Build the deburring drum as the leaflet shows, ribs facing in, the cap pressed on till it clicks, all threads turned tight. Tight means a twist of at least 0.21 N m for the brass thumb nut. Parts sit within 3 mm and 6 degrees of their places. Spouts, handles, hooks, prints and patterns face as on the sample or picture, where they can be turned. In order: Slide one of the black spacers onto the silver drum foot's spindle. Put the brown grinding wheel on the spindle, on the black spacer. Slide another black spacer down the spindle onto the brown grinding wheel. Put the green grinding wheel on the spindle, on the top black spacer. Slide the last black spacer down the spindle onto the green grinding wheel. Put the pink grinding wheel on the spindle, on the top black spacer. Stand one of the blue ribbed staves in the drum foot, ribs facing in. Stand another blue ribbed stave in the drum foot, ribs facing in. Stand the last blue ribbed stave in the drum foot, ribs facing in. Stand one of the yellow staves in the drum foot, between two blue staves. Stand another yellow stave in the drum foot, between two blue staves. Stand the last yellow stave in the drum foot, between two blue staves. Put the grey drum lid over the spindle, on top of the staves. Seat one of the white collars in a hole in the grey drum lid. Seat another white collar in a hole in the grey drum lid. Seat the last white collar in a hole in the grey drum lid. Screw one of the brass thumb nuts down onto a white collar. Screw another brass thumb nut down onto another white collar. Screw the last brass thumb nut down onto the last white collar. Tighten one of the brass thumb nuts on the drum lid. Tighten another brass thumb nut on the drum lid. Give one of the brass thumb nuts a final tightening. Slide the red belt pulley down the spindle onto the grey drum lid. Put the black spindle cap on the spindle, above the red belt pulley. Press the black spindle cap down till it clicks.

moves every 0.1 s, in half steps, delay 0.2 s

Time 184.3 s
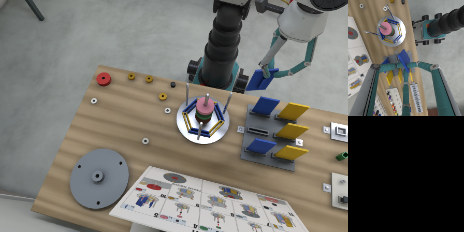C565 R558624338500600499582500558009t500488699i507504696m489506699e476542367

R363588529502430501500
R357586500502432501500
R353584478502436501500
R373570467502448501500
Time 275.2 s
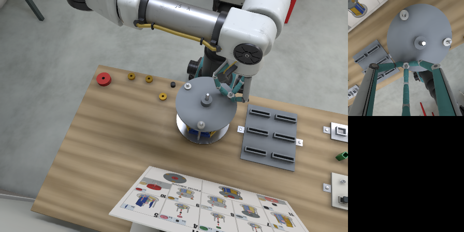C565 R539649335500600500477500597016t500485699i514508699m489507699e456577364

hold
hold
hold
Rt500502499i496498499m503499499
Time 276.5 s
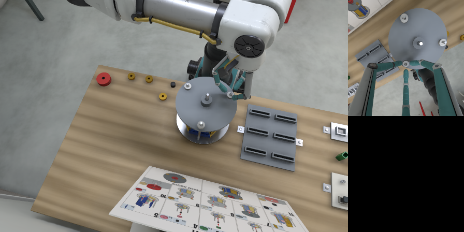C565 R539644335500600500474500597027t500479700i518510700m484509700e455575364

R358494577500392500500
R350518584502386501500
R354552582502386501500
R361580580500390503500e384566641
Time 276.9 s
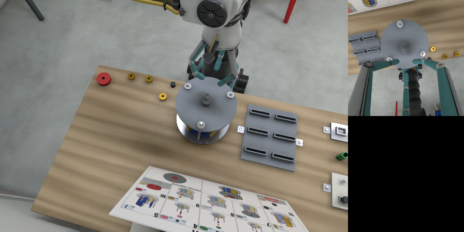C565 R522636344501600499436501577045t500471700i525514700m476514700e439574376

R367608574500394503500e398572648
R374622572500398503500e408568658
R378628570502402501500
R383624566502408501500
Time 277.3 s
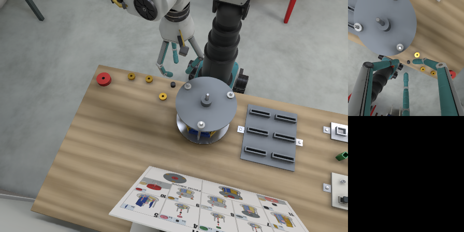C565 R498647357501600500403501526045t500471700i525514700m476514700e420584397

R403602556502424501500
R431574541499442502500
R462540525499466502500
R485518511
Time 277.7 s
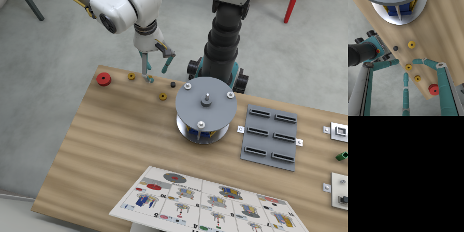C565 R479668368501600501403501475045t500471700i525514700m476514700e409594422

hold
hold
hold
R503512500t500504500i497498500m503498500
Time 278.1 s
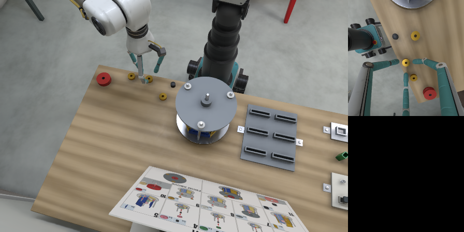C565 R473673371500600500408500461045t500471700i525514700m476514700e408596429

R503526500t500506500i495497500m505497500
R503538500t500506500
R503540500t500506500i495497500m505497500
R503532500t500506500i495497500m505497500
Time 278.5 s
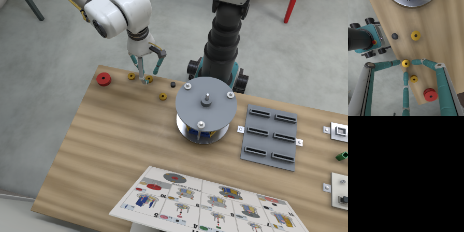C565 R473676371500600500408500461035t500476700i521512700m479512700e408597429

R503520500t500506500i495497500m505497500
Rt500506500i495497500m505497500
Rt500502499i498499499m502499499
Rt500506497i493496497m508495497
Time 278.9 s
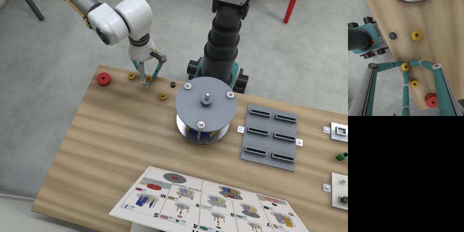C565 R473681370500600500408500461024t500482700i516509700m484509700e408599429

Rt500510496i488493495m513492495
Rt500512496i486492495m515491494
hold
hold
R504482501500498500500i486493495
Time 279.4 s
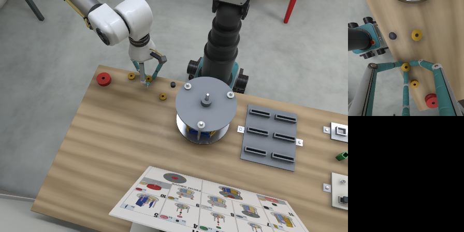C565 R473681370500600500408500461021t500483699i515508699m485509699e408599429

R507462497500492500500
R519422487500472500500e501466481
R536388474500446500500
R559360456500412500500
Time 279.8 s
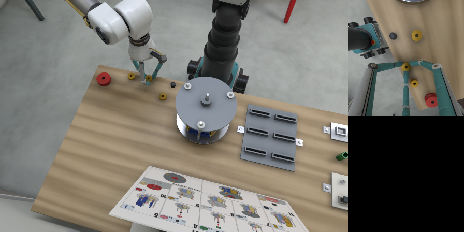C565 R474679370500600500409500460021t500484699i515508699m485509699e408599429

R575350443500386500500
R587346434500368500500
R589348431500360500500e555434379
R592366431500356500500t500510497i486494495
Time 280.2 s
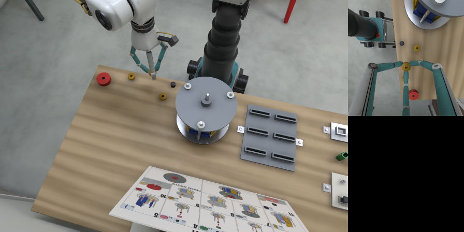C565 R481660364500600500432500427021t500484699i515508699m485509699e410591417

R592394431500354500500
R591452432500358500500
R584506438500368500500
R567538452499396502500e546524437
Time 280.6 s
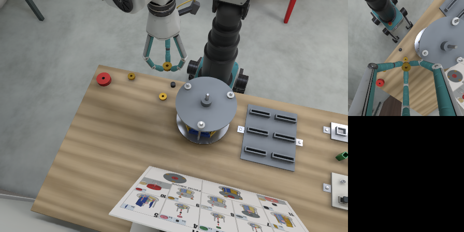C565 R495638353500600500504500400021t500484699i515508699m485509699e420581397

R546542467497426500500e530522462
R526528482497460500500
R512512494498482499500
hold
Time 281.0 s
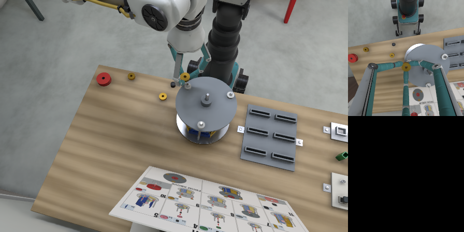C565 R506640344500600501562501422021t500484699i515509699m485509699e430583384

hold
hold
R503500502
R504502505
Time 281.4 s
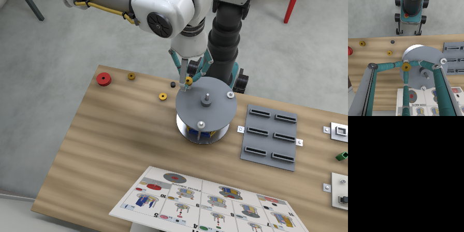C565 R507642343500600500568500427021t500484699i515509699m485509699e430584383

R504506505
R504508505
R502508504
R503510502
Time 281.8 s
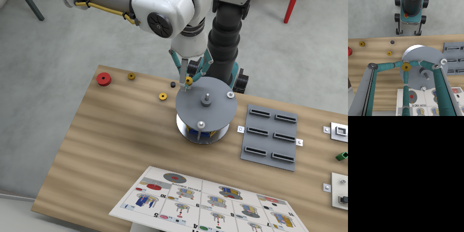C565 R508643343500600500568500427021t500484699i515509699m485509699e430584383

R503512502
R503514502i485495495
R503510502
R502506501
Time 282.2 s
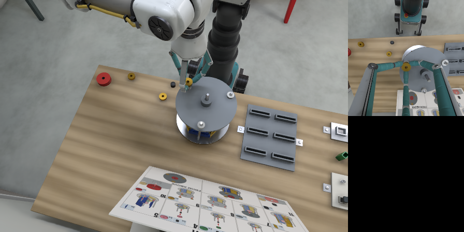C565 R508645343500600500568500427021t500484699i515509699m485509699e430585383

hold
hold
R504502501500542500500t500509498i487493496
R504502501500586500500
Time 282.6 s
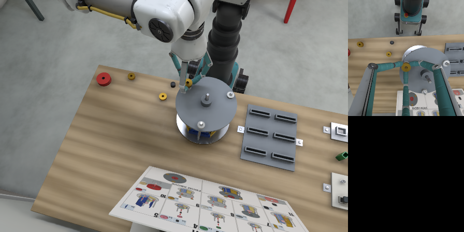C565 R508646343500600500568500427021t500484699i514509699m484509699e430586383

R504502501500624500500
R504502501500638500500e498492503
R504502501500642500500
R506502499500642500500
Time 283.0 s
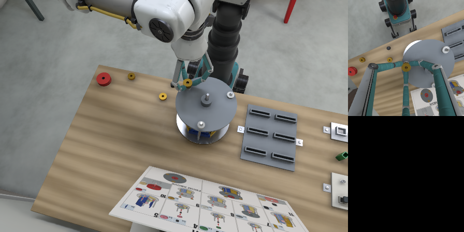C565 R508646343500600500530500405021t500484699i514508699m484509699e430586383

R506502499500642500500
R504502498500644500500i486495495
R503502500500644500500e496492505
R503502500501644498500
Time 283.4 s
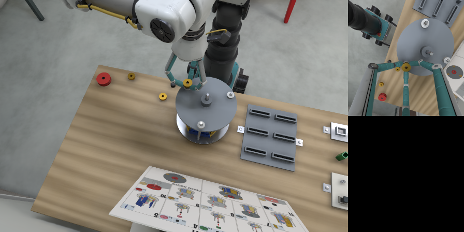C565 R508646343500600500454500411021t500484699i514508699m484509699e430584383

R503502500500642500500
R503502500500642500500
R503502500500642500500e495490506
R503502500500644500500
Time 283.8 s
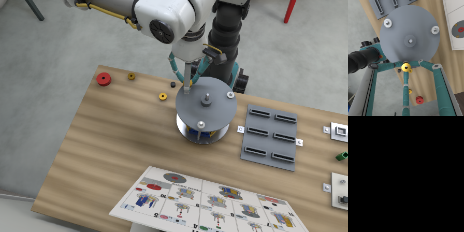C565 R508646343500600500405500470021t500484699i514509699m484509699e430583383

R500502500500644500500
R500502500500644500500
R500502500500642500500
R502502501500642500500e494490508
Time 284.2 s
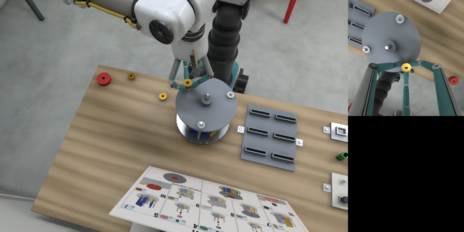C565 R508646343500600500411500546021t500484699i515509699m485510699e430581384

R502502501500642500500
R500502503500644500500
R500502503500644500500
R500502503500644500500e494490508
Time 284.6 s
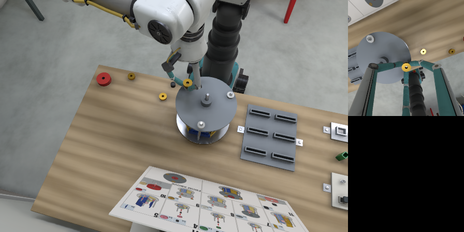C565 R508646343500600500470500595021t500484699i515509699m485510699e430579384

R500502503502642501500
R502502504502642501500
R502502504500642500500
R502502504500644500500e497486508
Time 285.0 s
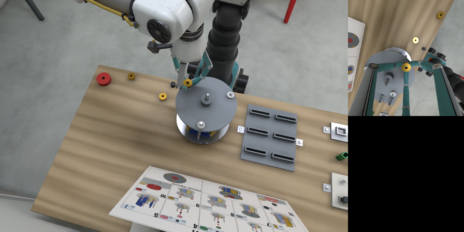C565 R507646343500600500546500589021t500484699i515509699m485509699e430577385

R502502504500644500500
R503502502500644500500
R503502502500642500500
R503502502500636500500
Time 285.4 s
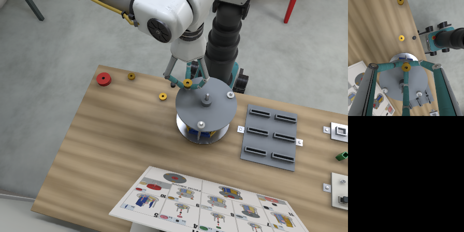C565 R507646343500600500595500530021t500484699i515509699m485509699e430575385

R503502502501600498500e498490506
hold
hold
hold
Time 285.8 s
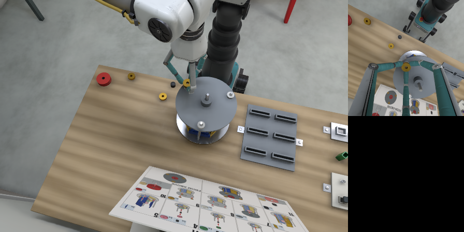C565 R507646343500600500593500463021t500484699i514509699m484509699e430573386

Ri486496496m515490494
hold
R502498501500500500500
hold
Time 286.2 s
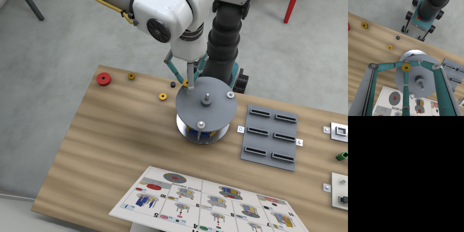C565 R507646343500600500591500459021t500484699i514509699m484509699e430572386

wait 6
R504500501500496500500t499506498i491496497m511494496
R504502501500488500500t500502499i497499499m503498499
R504502501500452500500t500499500i501500500m499500500
R506502499499412502500t500499500i501501500m499501500
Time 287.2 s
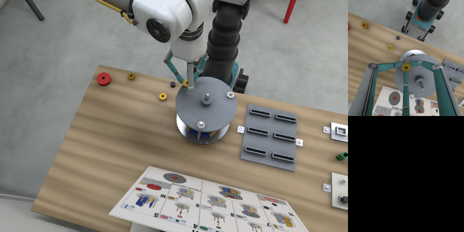C565 R507646343501600500592500460022t500484699i514509699m484509699e430572386

R504502498499378502500t500499500i502501500m499501500
R504500498499364502500t500498500i502501500m499502500
R503498500500360500500t500497500i503501500m498502500
R503498502500360500500t500498500i502501500m499501500e496512502
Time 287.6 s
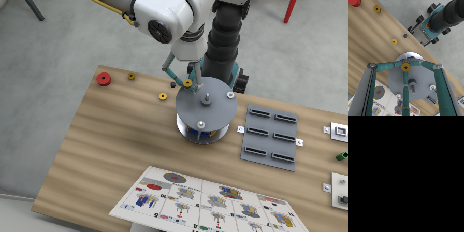C565 R508647343500600500600500506026t500481699i516511699m482510699e430574385

R503498502500360500500t500498500
R503498502499360502500
R503498502499360502500i501500500
R502498501500360500500
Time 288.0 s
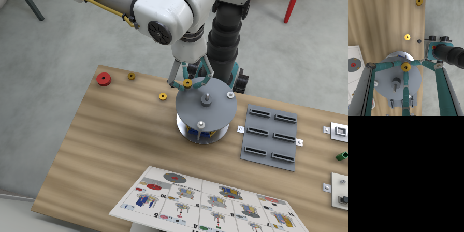C565 R508647343500600500567499574032t500478699i519512699m480511699e430576385

R502498501500360500500
R503498500500360500500e496512502
R504498501500360500500
R504498501499358502500
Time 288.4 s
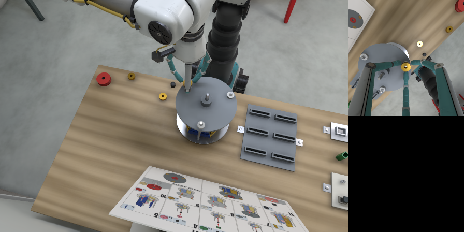C565 R508647343500600500496500600032t500478699i519512699m480511699e430579385

R503498502500358500500
R502498501500358500500
R502498501500360500500e495512504
R502498501500360500500
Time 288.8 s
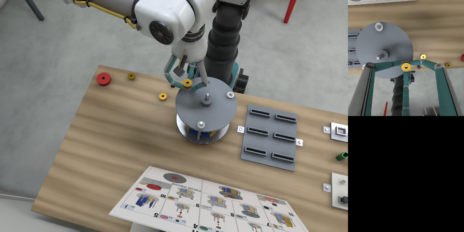C565 R508647343500600500426500567032t500478699i519512699m480511699e430580384

R502498501500360500500
R503498502500360500500
R503498500500360500500
R504498501500360500500e495508504
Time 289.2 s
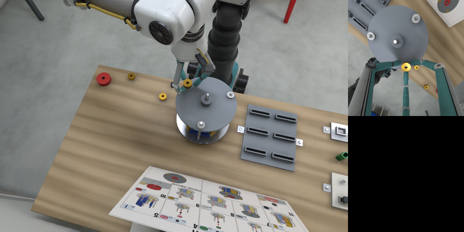C565 R508647343500600501400500496032t500478699i519512699m480511699e430582384

R504498501500360500500
R503498502500360500500
R503498502500360500500
R502498501500360500500
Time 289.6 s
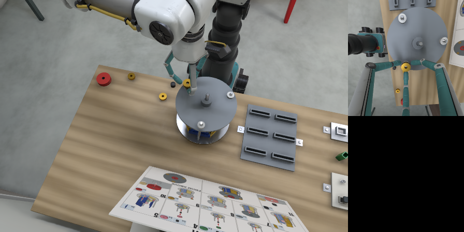C565 R508647343500600500432500427032t500478699i519512699m480511699e430583384

R502498501500358500500e494508505
R502500501500358500500
R502498501500360500500
R504498501500368500500
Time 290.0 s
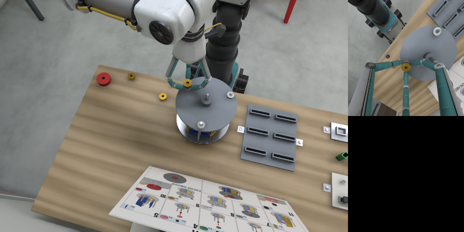C565 R508647343500600500503500400032t500478699i519512699m480511699e430585383

R504498501500404500500
R504498501500444500500
hold
hold
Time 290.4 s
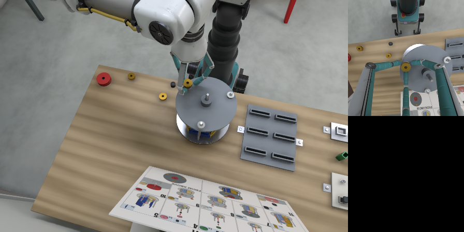C565 R508647343500600500565500424032t500478699i519512699m480511699e430586383

hold
hold
R502498501500504500500t500504500i497498500m504498500
R502498501500508500500
R502498501500514500500t500504500i497498500m504498500
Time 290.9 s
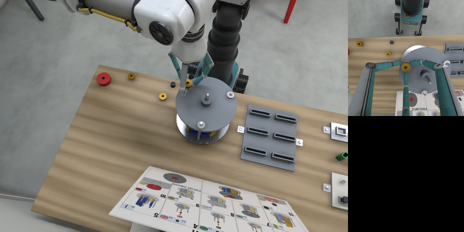C565 R508647343500600501569500427032t500478699i519512699m481511699e430587383

R503498502499524502500t500504500i497498500m500499500
R503498502499560502500t500499500i497498500
R503498502500600500500t500501500i501500500m501499500e495490506
R503498500500630500500t500505499i495498499m507496498
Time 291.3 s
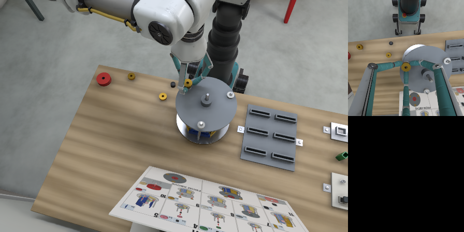C565 R508647343500600500562500421025t500482700i516509699m483510700e430587383

R503498500500644500500t500510497i491496497m511494496
R503498500500648500500t500509497i488494496m511492496
R503498500500650500500t500508498i490496497m508493497
R502498501500650500500t500507498
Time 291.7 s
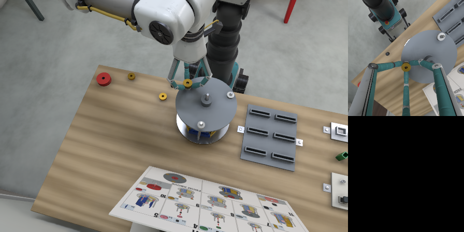C565 R508647343500600500498500400022t500483699i516508699m485510699e430585383

R502498501500648500500i490497497e495490506
R502498501500648500500
R502498501500648500500
R503498502500650500500
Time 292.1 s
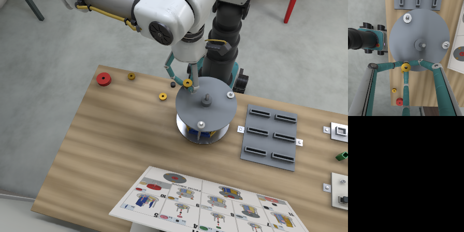C565 R508647343500600500425500434022t500483699i516507699m485509699e430584384

R503498502500650500500
R503498502500650500500e495490506
R503498502500650500500
R503498502500650500500
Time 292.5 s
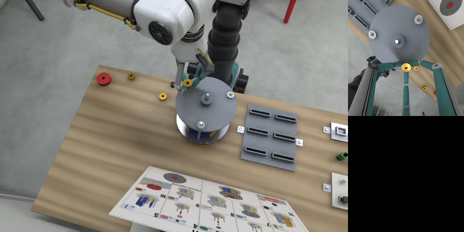C565 R508647343500600500401500511022t500483699i516508699m485509699e430583384

R503498502502648501500t500508498i489497497m508492497e496486505
R503498502502648501500t500509497i487496496m509491496
R503498502502648501500t500510497i486495496m510490496
R503498502500650500500t500511496i486495495m511490495
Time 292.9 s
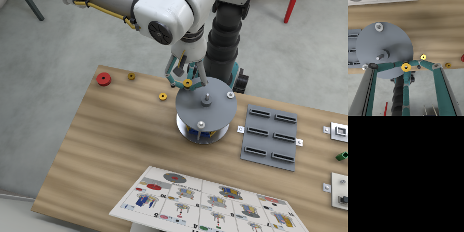C565 R508647343500600500441500581022t500483699i516508699m485509699e430581384

R503498502500650500500
R503498502500650500500e498486506
R504498501500648500500
R504498501500648500500
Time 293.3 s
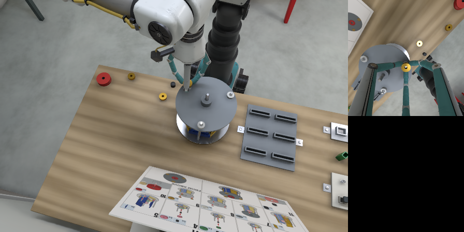C565 R507647343500600500520500598021t500483699i515508699m485509699e430579385

R504498501500650500500
R504498501500650500500
R504498501500650500500e498484506
R504498501500648500500
